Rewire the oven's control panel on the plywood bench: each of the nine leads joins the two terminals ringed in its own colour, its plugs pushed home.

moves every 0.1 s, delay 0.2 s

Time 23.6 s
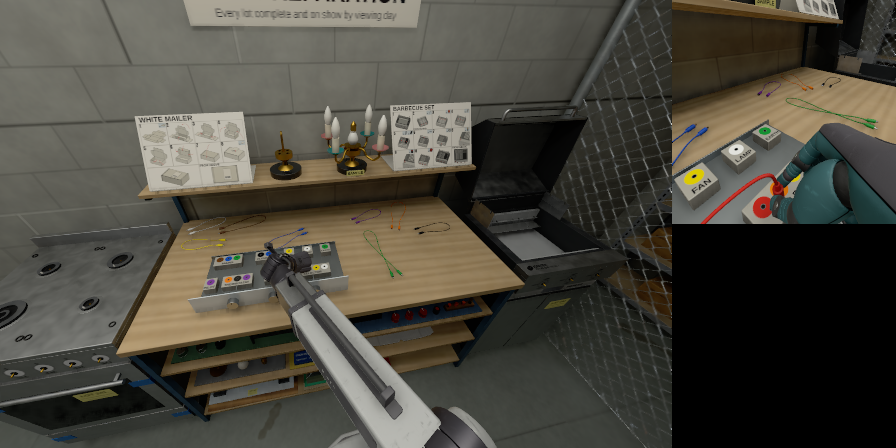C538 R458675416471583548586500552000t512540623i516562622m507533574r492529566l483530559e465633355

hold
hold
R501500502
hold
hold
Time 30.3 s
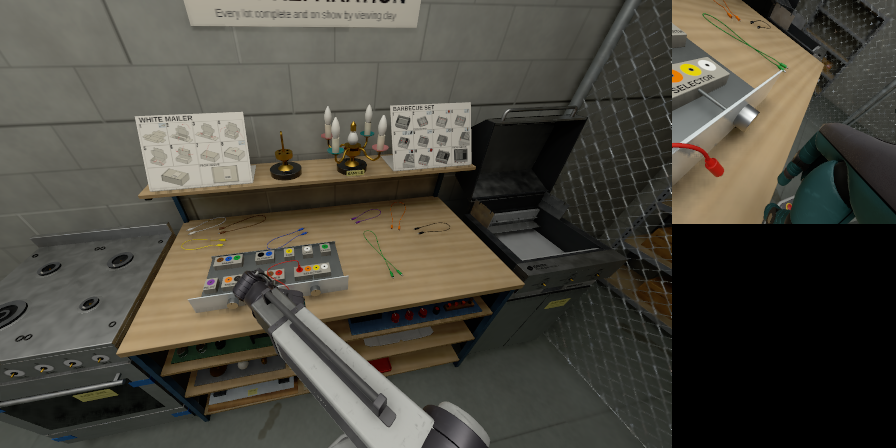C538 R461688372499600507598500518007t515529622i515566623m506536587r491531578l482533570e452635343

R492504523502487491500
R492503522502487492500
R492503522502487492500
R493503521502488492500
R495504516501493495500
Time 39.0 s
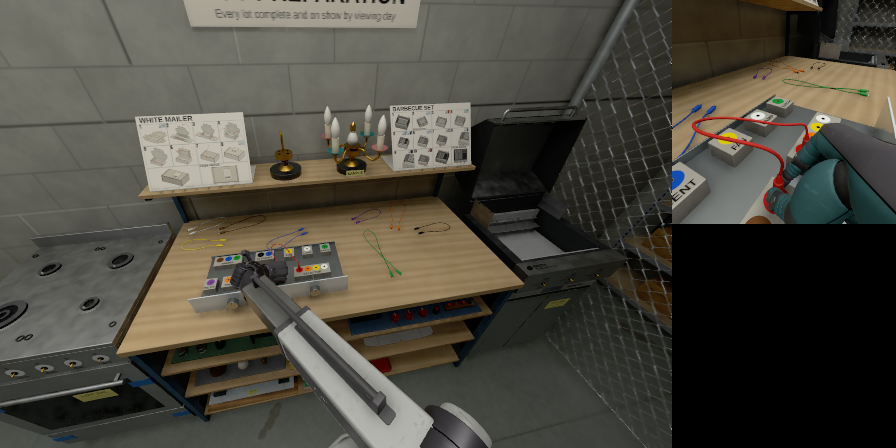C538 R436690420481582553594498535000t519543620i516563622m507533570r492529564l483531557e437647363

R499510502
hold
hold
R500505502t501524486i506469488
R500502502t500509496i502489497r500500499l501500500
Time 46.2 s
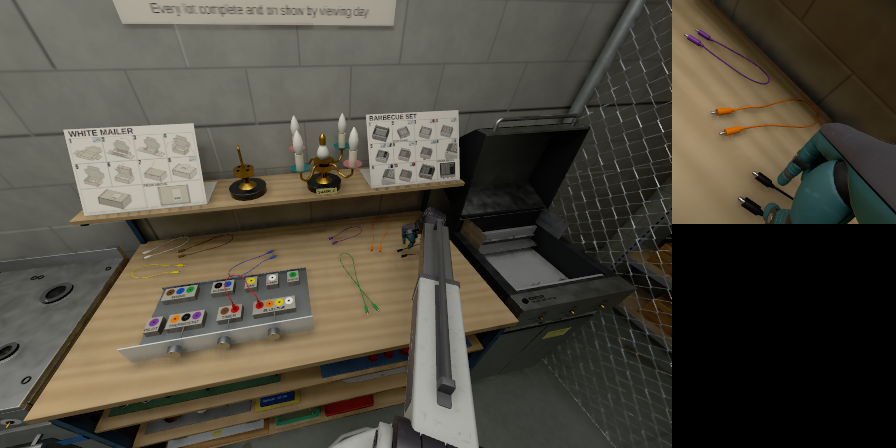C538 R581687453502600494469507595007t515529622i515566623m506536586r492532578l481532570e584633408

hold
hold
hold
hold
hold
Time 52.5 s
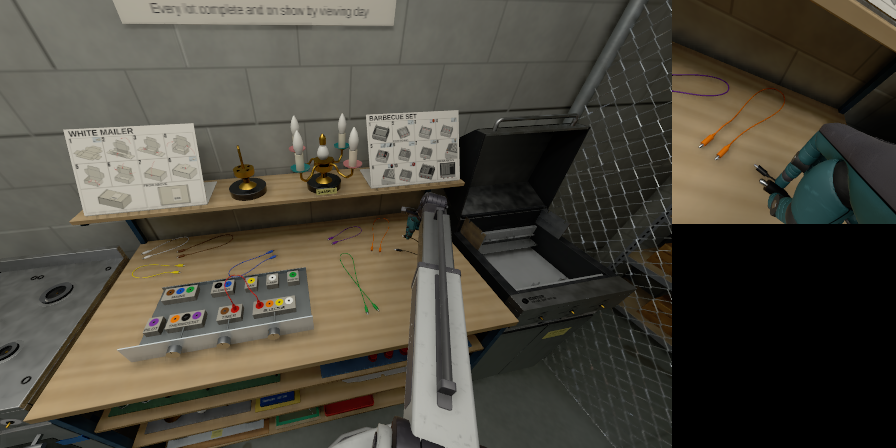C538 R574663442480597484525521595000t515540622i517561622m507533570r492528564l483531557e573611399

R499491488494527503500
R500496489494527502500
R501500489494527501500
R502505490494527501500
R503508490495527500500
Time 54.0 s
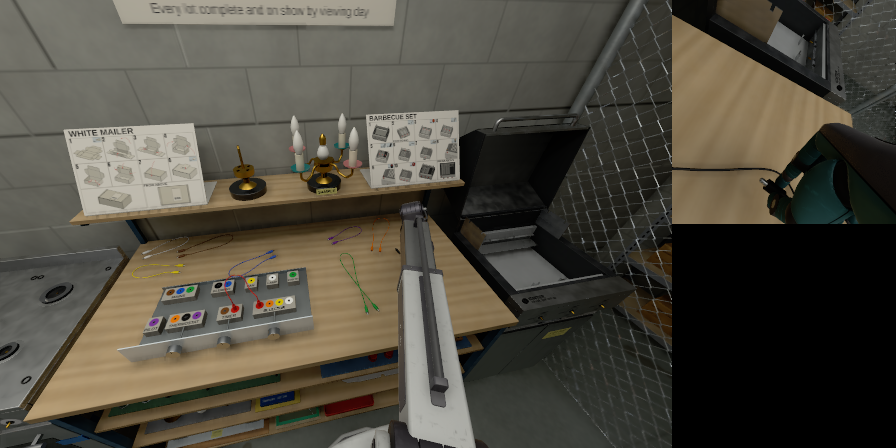C538 R580680423477597504594523474000t516540622i517561622m507533570r492528564l483531557e560624400

R518537501496521489500
R525533518497516491500
R528523531498509494500
R527513536
R521509530
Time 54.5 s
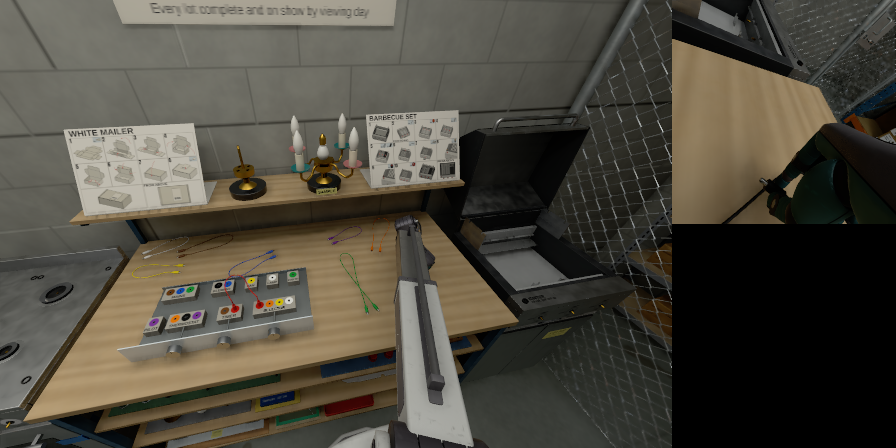C538 R591698427495600503583506444000t516540622i517561622m507533570r492528564l483531557e564643414

R514510520500500500500
R506508510
R502504504
hold
hold
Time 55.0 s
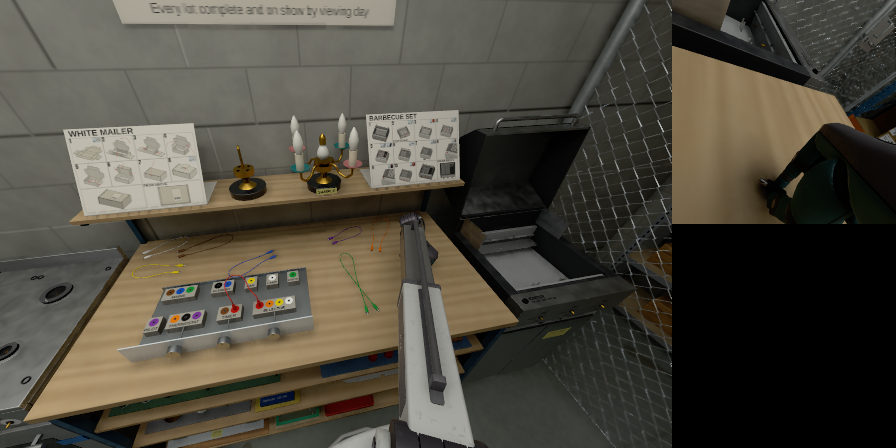C538 R598702437496600503582505443000t516540622i517561622m507533570r492528564l483531557e570647424

Rt502512495i500492498
Rt501505498i500496499r500500499
Rt500499500i501500500r500500499
Ri501501500r499500500
Ri500501500r499500500
Rt500500499i499501500r500500499
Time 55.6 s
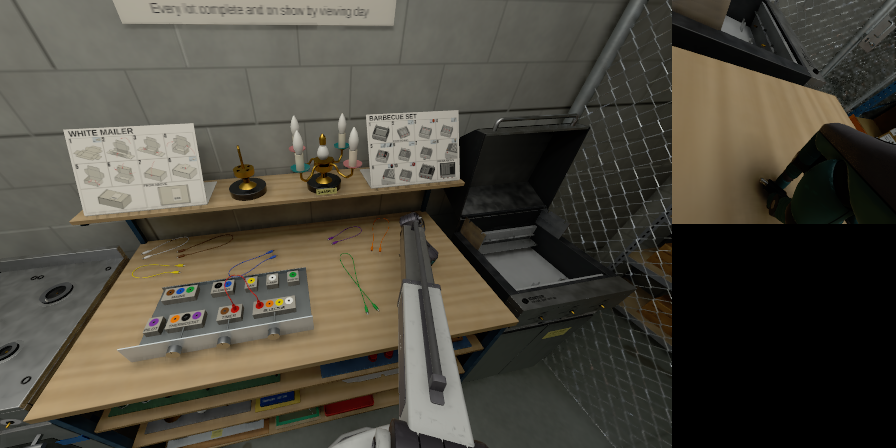C538 R598702437496600503582505443000t516538622i517562622m507533570r492528565l483531557e570647424

Rt500498499i499502500r500500499
Rt500493500i499506501m500500503r500500502l500500502
Rt499491500m500502506r500500503
Ri499503500m500502508r499502509l500500508
Ri500499500m500500509l500500505
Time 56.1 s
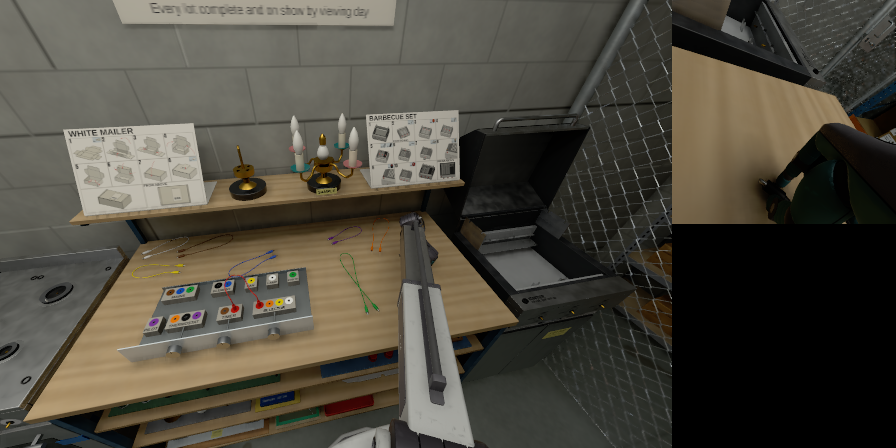C538 R598702437496600503582505443000t516536621i516564623m507533571r492528565l483531557e570647424

Rm500502509r500501505l500501509
R500499500r500501503
R499488500500499501500m499502505r500501503l500501503
R499473500500497502500m499501503r499501503l500501502
R495465501500489507500l500501502
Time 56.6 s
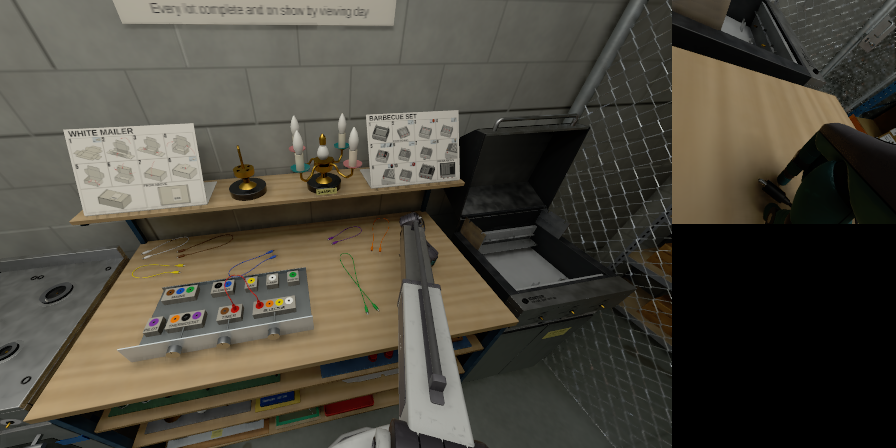C538 R598702437496600503582505443006t515529622i515566623m507535583r492530575l483531567e570647424

R489464502501478513500
R485468501501471516500l500501502
R485473500502468516500l500500502
R485478500503467515500
R484480499504467513500
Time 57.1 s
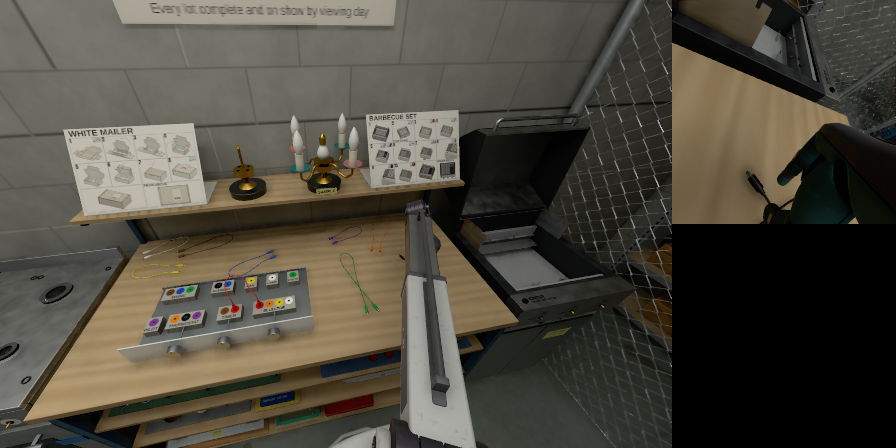C538 R592684437476597499594523475007t515529622i515566623m506536586r491531578l482532569e572626416

R485481498505467511500
R486482498506466509500
R487484498507465507500
R488485497508465505500
R489486497509466504500
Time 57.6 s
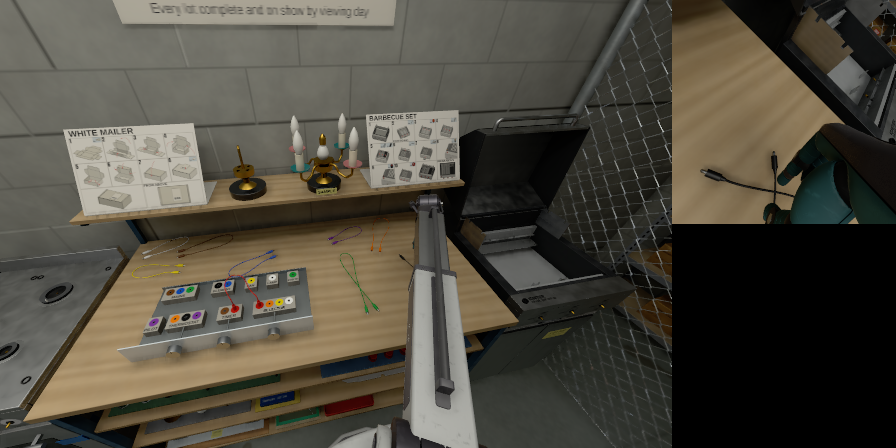C538 R585674436461591488586541530007t515529622i515566623m506536586r491531578l482532570e574617406

R490487497510466502500
R491490497511466500500
R492492498513467498500
R494493499514468497500
R495494499515468495500m500500501
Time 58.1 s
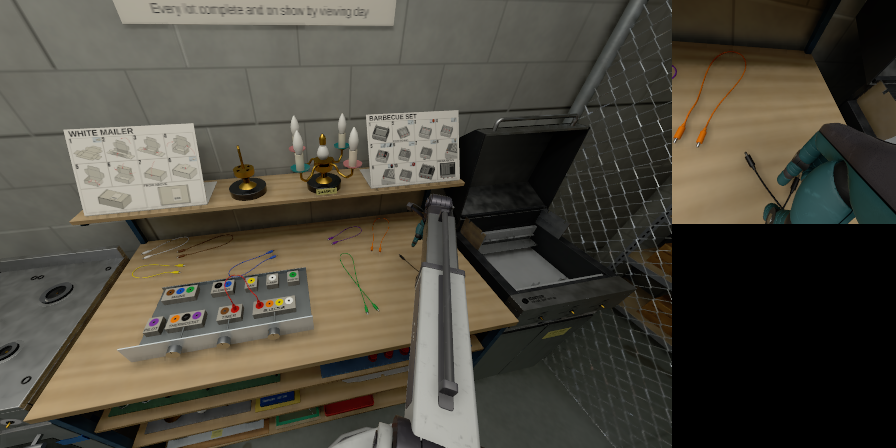C538 R579666434469593481542532585007t515529622i515566623m506536586r491531578l482532570e578613394

R496497500516469493500
R498500500517470491500
R501502501518471489500
R503504502519473488500
R504507503520475486500
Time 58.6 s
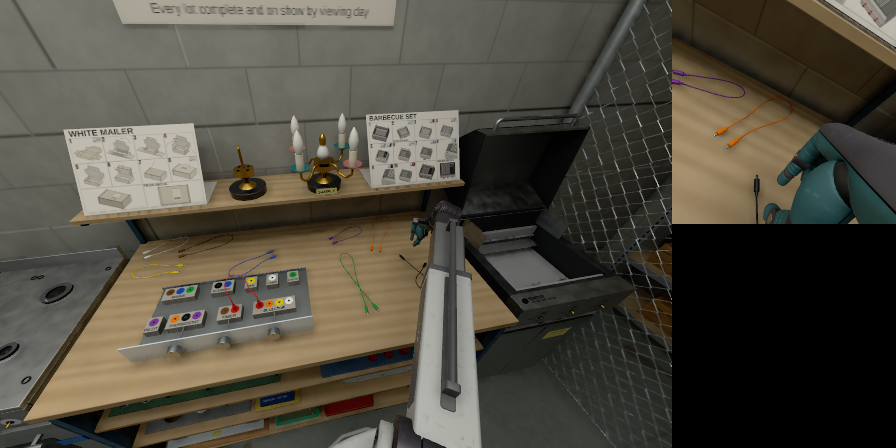C538 R578664434489599497489501599007t515529622i515566623m506536587r491531578l482532570e581616385

R506509503520477484500
R509512503519479483500
R511515504519481482500
R513518503519484480500
R515521502518487479500
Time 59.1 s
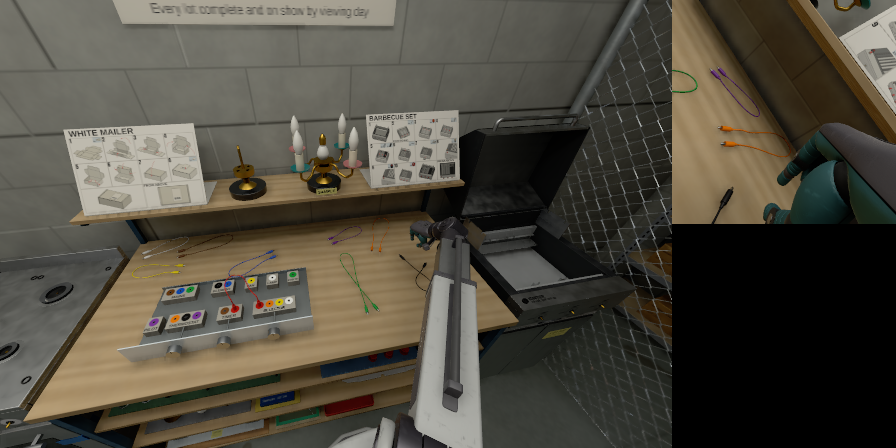C538 R582669437511594533445478581007t515529622i515566623m506536587r491531578l482532570e585627377

R517524500516489478500
R519527498515491478500
R519530495512493479500
R518532494509495480500
R514529494506497484500
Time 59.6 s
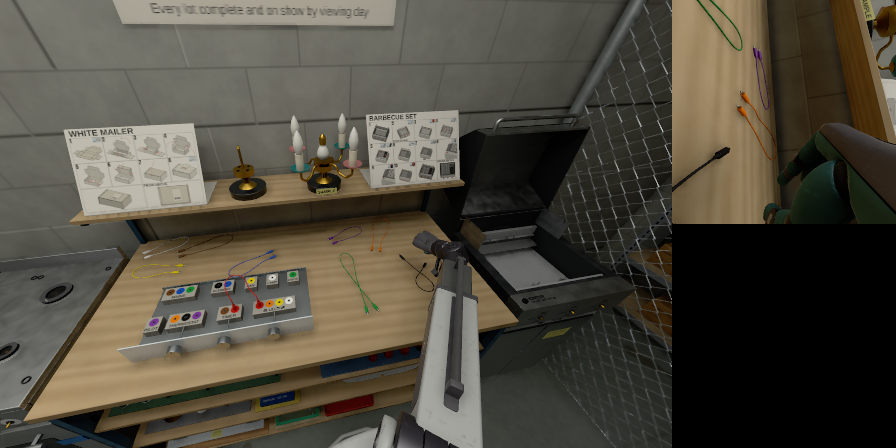C538 R591679438531572562423481561007t515529622i515566623m506536587r491531578l482532570e587641370

R510524495503499489500
R505515497501500494500
R501507499
R500501500
hold
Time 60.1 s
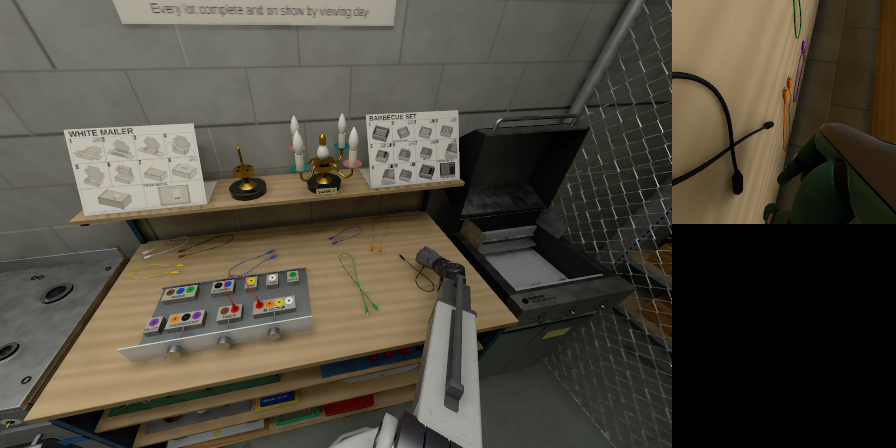C538 R598692435544556570418495556007t515529622i515566623m506536587r491531578l482532570e589655365

hold
R500505501498500500500
R500511501496501501500
R500515501496502503500
R500516500496502503500
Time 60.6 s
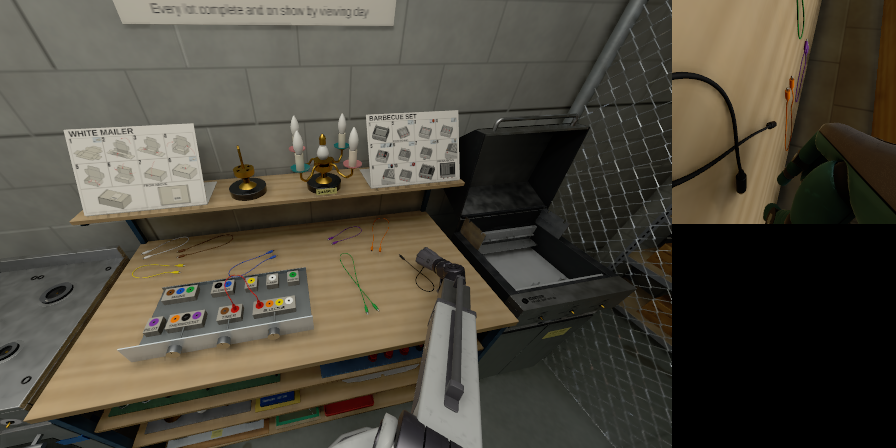C538 R598694435545557569418496557007t515529622i515566623m506536587r491531578l482532570e589656366

R500514500496501502500
R499512500
R499509500
R499507500
R499505500
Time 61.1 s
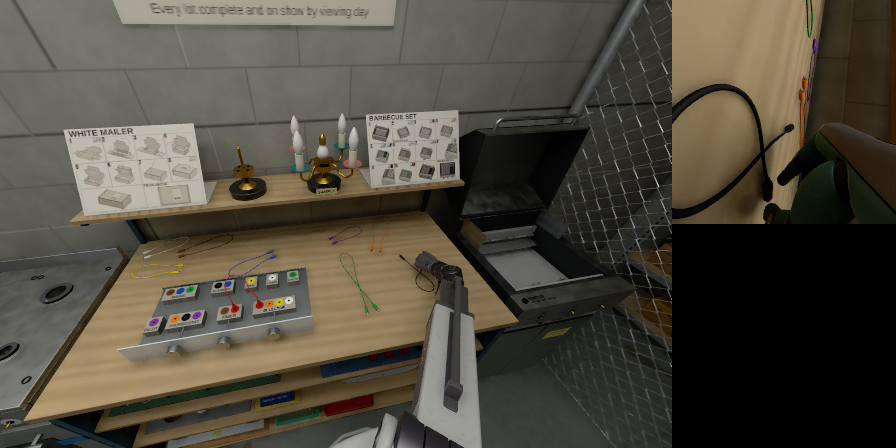C538 R598701435544563564419496559007t515529622i515566623m506536587r491531578l482532570e589660367

R499504501
hold
hold
Ri500499500
Rt500503500i500496499
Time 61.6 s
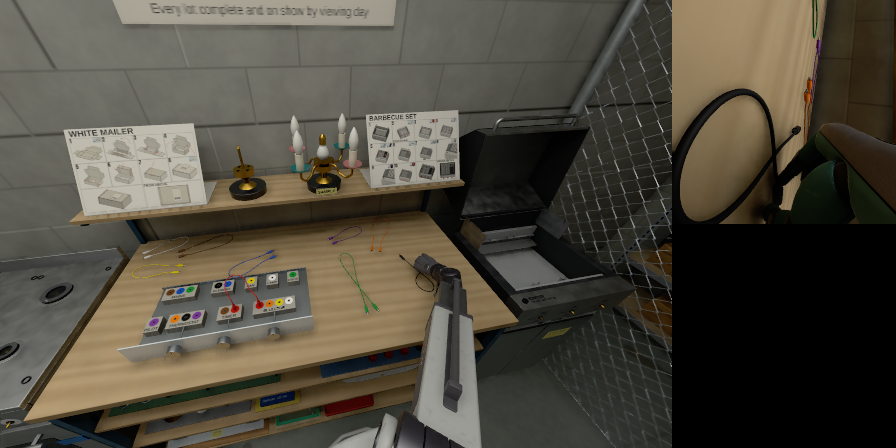C538 R598703435544563564419496559007t515529622i515566623m506536587r491531578l482532570e589662367

Rt500504500i500495499
Ri500497499
Rt501504500i500502500
Rt500503501
Rt500504500i499505501
Rt500504500i499507501
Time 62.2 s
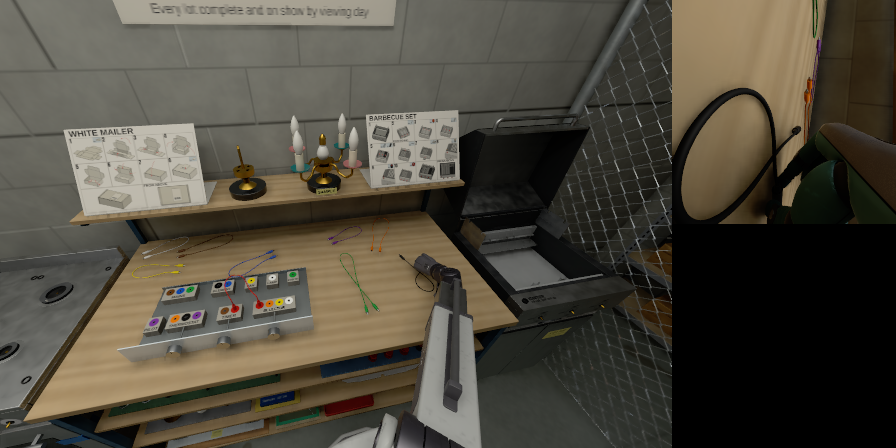C538 R598703435544563564419496559001t515534622i516563622m506536587r491531578l482532570e589662367

Rt500505500
Ri500504500
Rt500504500
Rt500505500
Ri500502500
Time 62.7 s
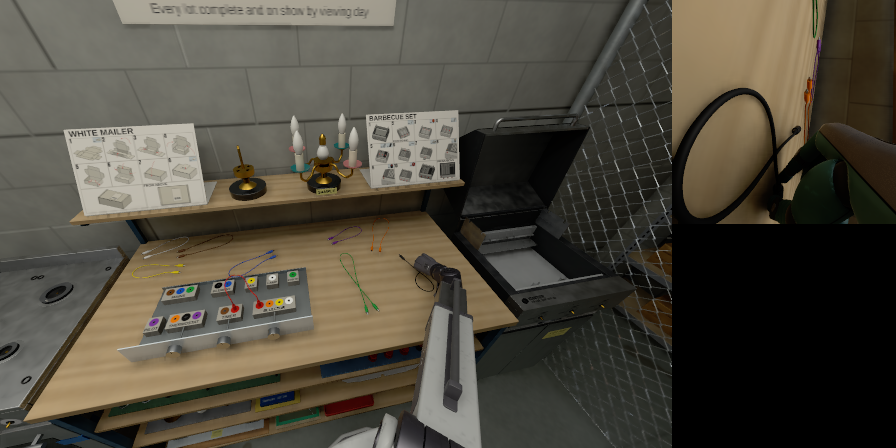C538 R598703435544563564419496559000t514538622i515570623m506536587r491531578l482532570e589662367

Rt501505499i500502500
Rt501504498i500498500m500499498r500500498l501500500
Rt501505497i500496500m501498496r501499496l501500498
Rl501499497
Rm500498496r500499496l501499497
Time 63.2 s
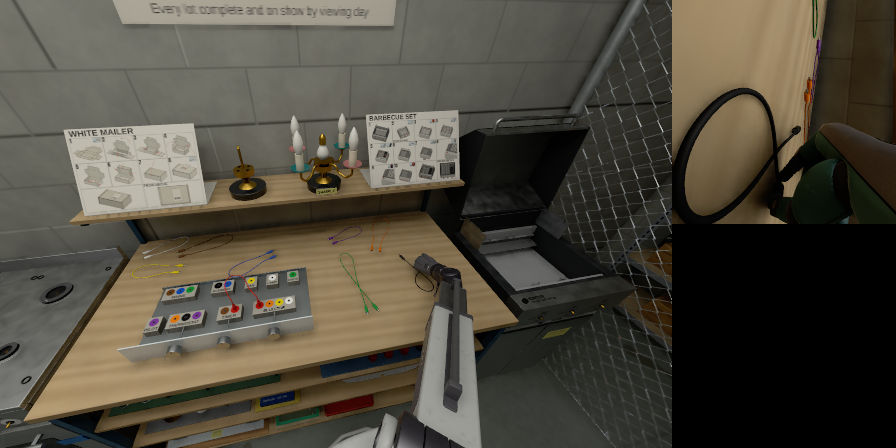C538 R598703435544563564419496559000t515541622i515569623m506537587r491531578l482532569e589662367

Rt500504499i500499500m500498496r500499496l501500497
Rt501506498i501496499m500498496r500499496l501500497
Rt500504499i500498500m500498496r500499496l501500497
R500499500t500504499m500498496r500499496
R500498500m500498496
R500496501t500505499i500498500m500498496r500500497
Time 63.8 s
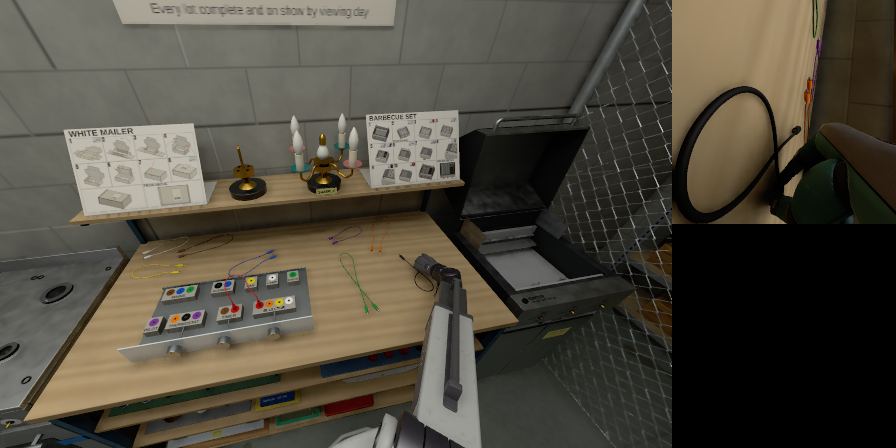C538 R598703435544563564419496559000t515542621i516566623m506536583r492530572l483531564e589662367

R500494501t500506499i500497500m501499496
R499492501i500497499m501499496
R499491501t500507498i501496499r500500498
R500494501
hold
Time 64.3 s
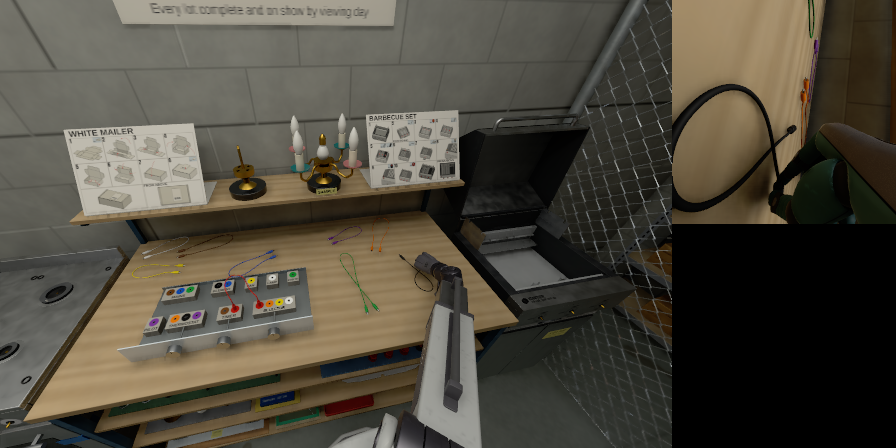C538 R598701434544563564419496559000t516543622i515566623m507535581r492529570l483531562e589659367

hold
Ri500497500
hold
R499495501500501500500
R499482501501501502500t499506498
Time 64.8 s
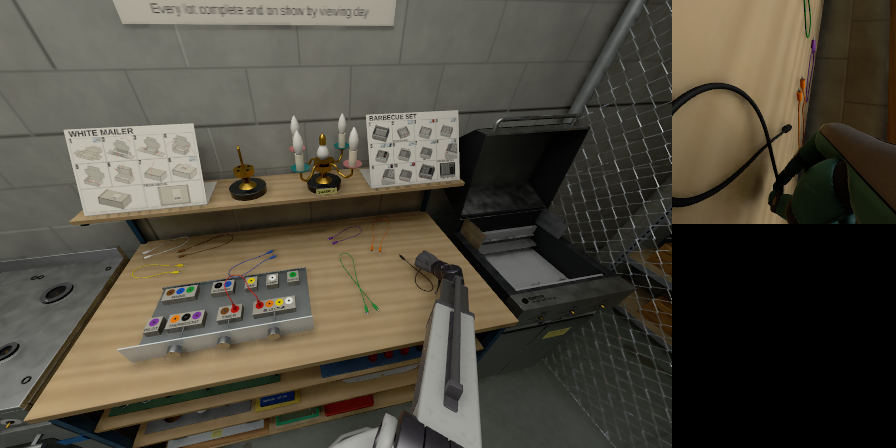C538 R598699434544563564419496559000t516543622i516566623m507536580r492529570l483531562e589658367

R497469502501502506500
R494460506499504513500m500498498r500500499
R491457511497506520500t499507498l500500501
R490457513495507523500
R490457513493507523500t499508497i500496499
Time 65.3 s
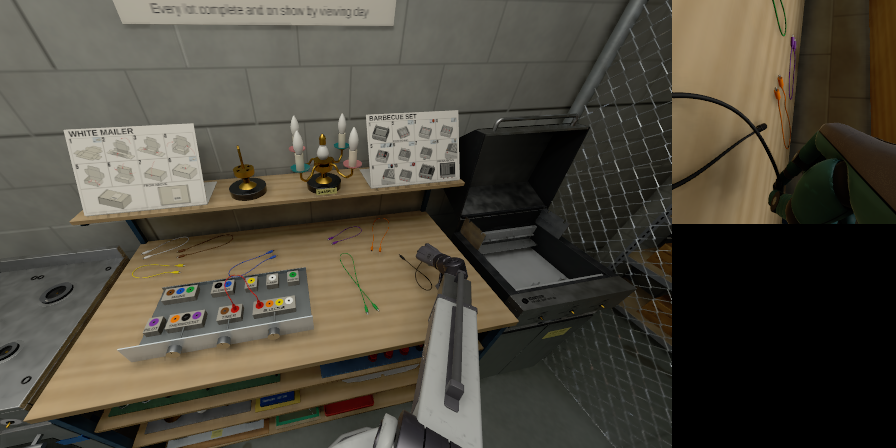C538 R596685436538569562423486563000t516543622i515566623m507535580r492529570l483531562e589645369

R490457512492508523500t500509496i501495499m500498497r499500498
R490458512491509522500t500510496i501494499m500499496r499500497l501500499
R490458513490510522500t500510496i501493499l501500498
R490458513490510522500t500511496i501492499m500499496r500500496l501500497
R489458513489511521500m501499496r500500496l501500497
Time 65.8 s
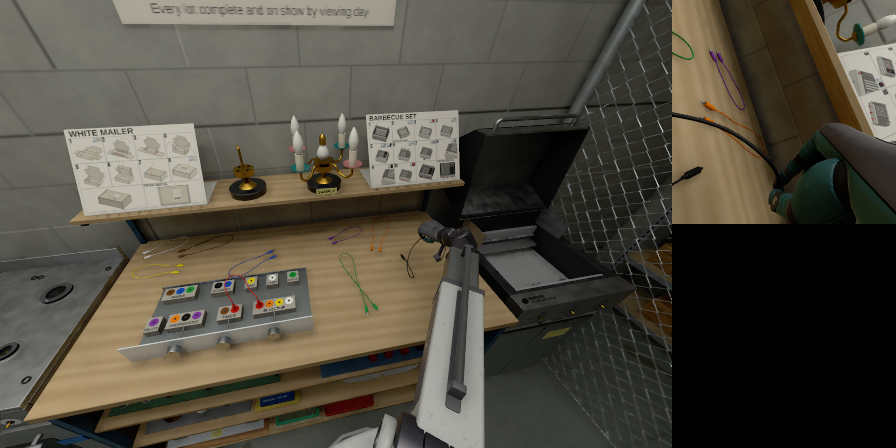C538 R591665441515586549442468575000t516543622i516566623m506535580r492529570l483531562e591627376

R490459512488512520500m501499496r500500496
R490459512488514520500m501499496r500500496
R491459511487515520500m500499496l501500499
R493458510487516519500
R495457508487518519500
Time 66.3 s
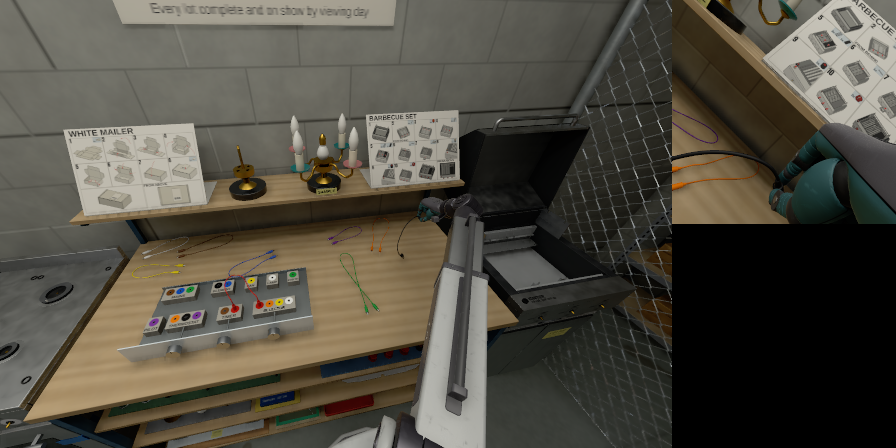C538 R584640447485595527476470592000t516544622i516566623m507536577r492529565l483531558e591602388

R497457505487520518500m500499497
R500458502488520517500
R501460501489520515500
R501463501491517513500m501499497
R500466501495513509500
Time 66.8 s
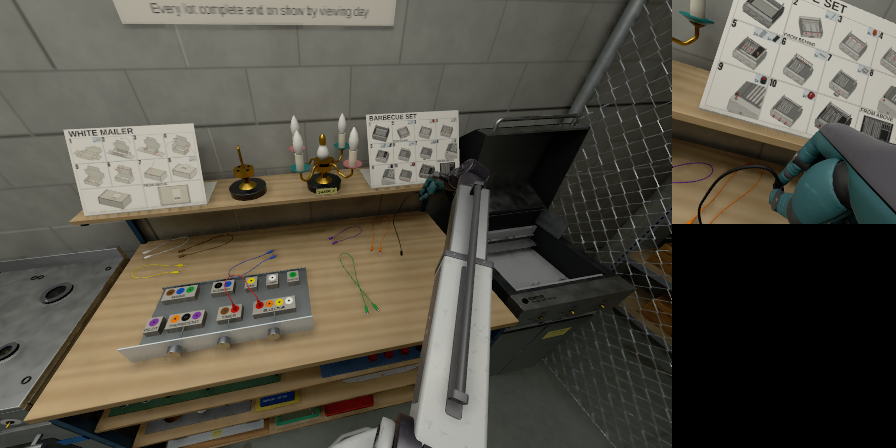C538 R581619449462592514512490599000t515544622i516566623m506535574r492529564l483531557e590584393

R500470501498508504500
R499476500500503501500
R499484500502501500500t500508496i500495499m500498498
R499492501t500506498i500498500m500498500r499501500l501500503
Rm500499502r499501502l501500504
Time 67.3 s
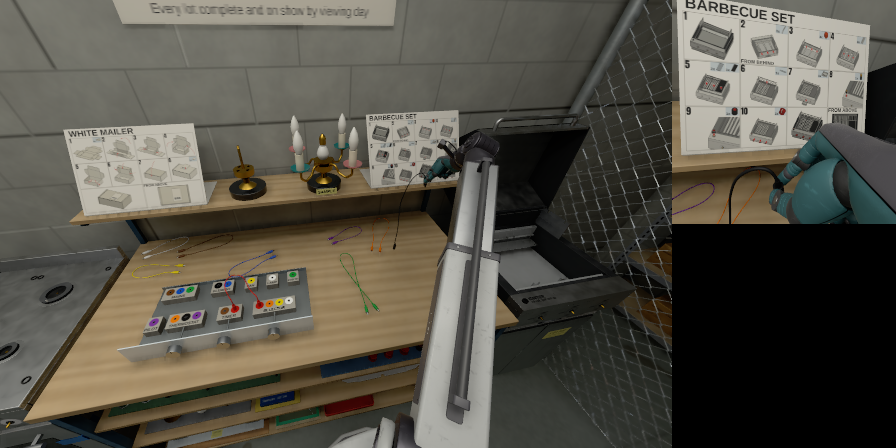C538 R581602449453587515533501594000t515544622i516566623m507534573r492529564l483531557e589568393

Rm500500504r499501503l501501505
Rm500500504r500500503l501501505
hold
hold
hold
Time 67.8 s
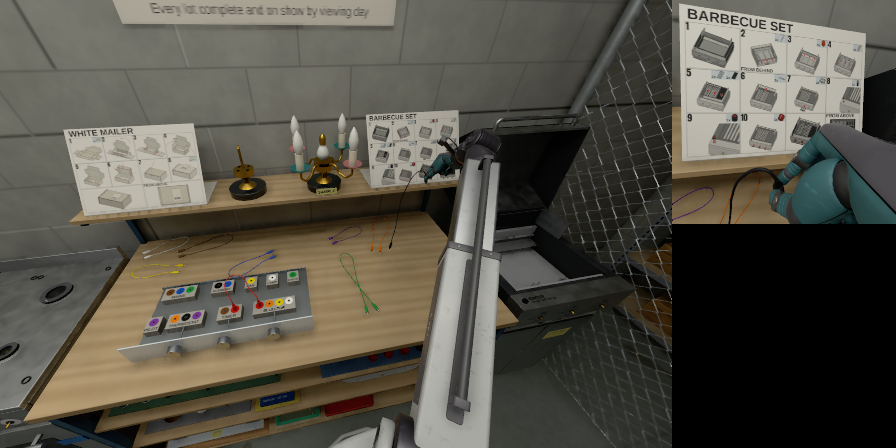C538 R581600450453587517533500594000t515544622i515567623m507534574r492530568l483531561e589567393

R494500493499501500500
R488499485499502500500
R484499478499503500500
R481499475499503500500
R479498473499503500500
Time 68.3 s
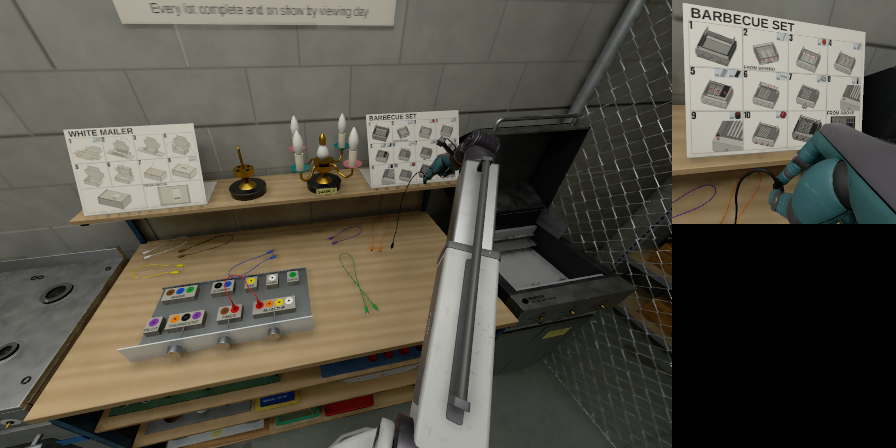C538 R579600446454587517534500594000t516544622i515567623m507534575r492530570l483531562e586567389

R476497471499504499500
R471497465499505499500
R467496459499506500500
R462492456499506500500t500507497i501495499m500500503
R459487458500506500500t500508496m500499502
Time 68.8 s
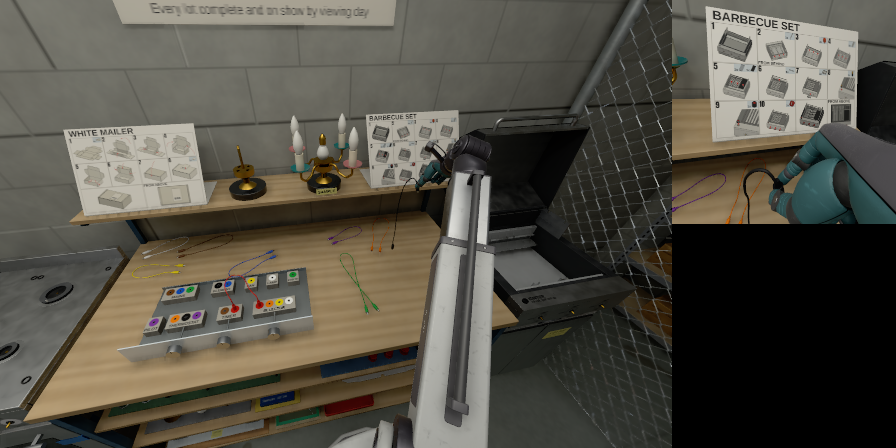C538 R565599428456588520543501590000t516544622i515567623m507534575r492530570l483531562e568567368

R458483463502506500500t500509496i501493499m500499501r500500497l501500500
R459481467503505500500t500509496i501492499m500499499r500500496l501500498
R459480469503504501500t500510496i501491498m500499498l500500497
R458479471504503502500m500499497r500499496
R454477475505501502500r499500496l500500498
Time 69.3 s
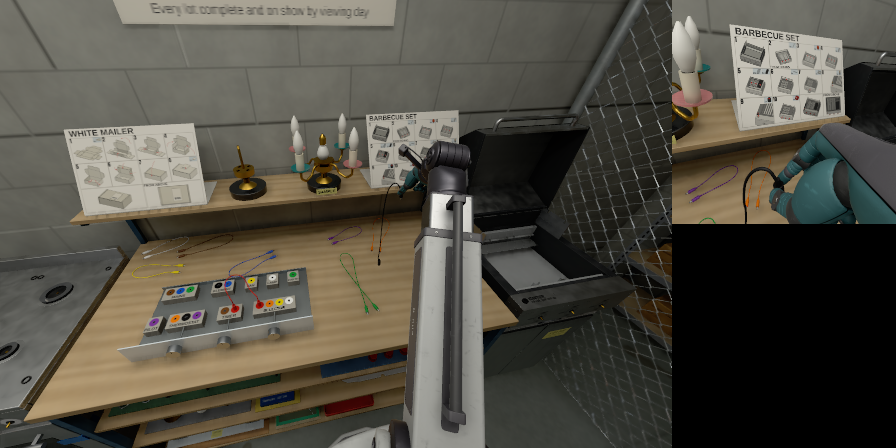C538 R544590407459587527553498585000t516545621i516567623m506534574r492530568l483531560e547562346

R450475478505500503500m501499497
R448475482504498503500
R448476485503496503500
R447479486503495504500
R445481485503493504500
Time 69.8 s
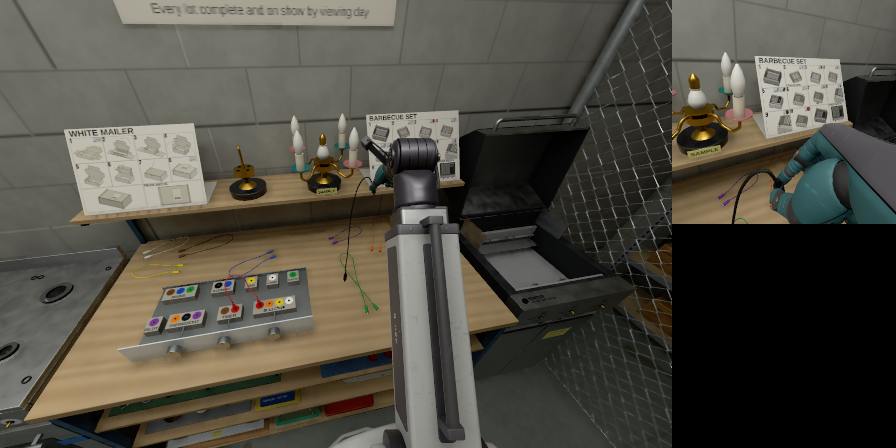C538 R524581396457583535554493584000t515545621i516567622m507533572r492529565l482531557e534559335

R443485483502491503500
R442490481501490503500
R442495479500490503500
R442497477499489502500
R443498475499488502500
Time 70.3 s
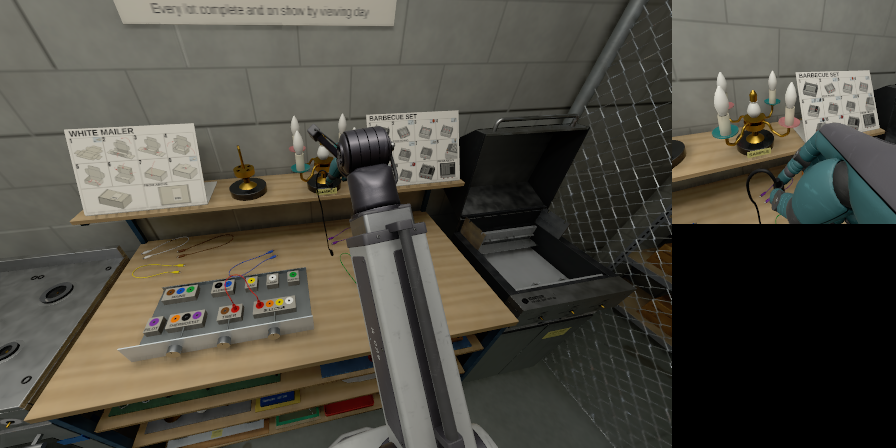C538 R494572386449579533544491589000t515545621i516567622m507533572r492529565l482531557e516554327

R446499473499489502500
R458500477498495503500
R468501481497500504500
R466503479497499503500
R458507473497496502500
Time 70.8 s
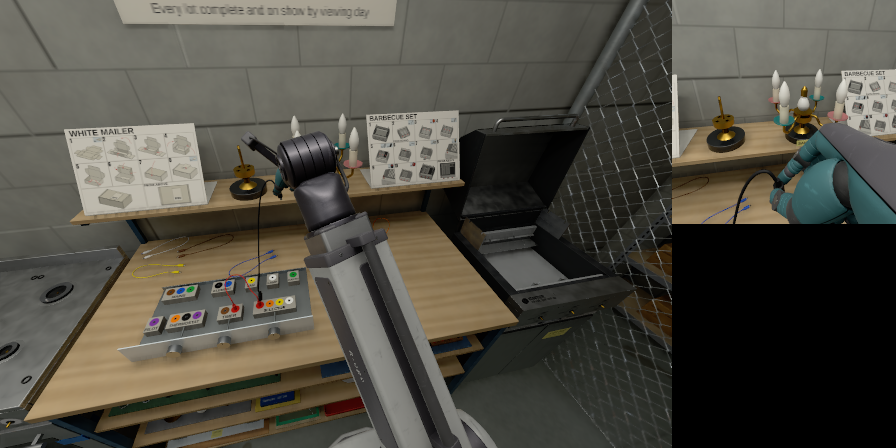C538 R464571370442578523530494595000t515545621i516567622m507533572r492529565l482531557e497554317

R455511469497495501500
R456514469496496501500
R466516477496502501500
R476519484496507502500
R474524480496506501500
